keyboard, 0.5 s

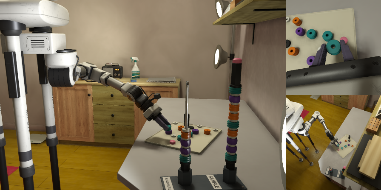R 113 421 1245, 70 67 -26, -35 0 -94, 36. Base. Camera 499, 0 21 98, 100 1 0

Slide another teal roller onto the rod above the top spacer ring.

> a1 r98 s86 e13 x36
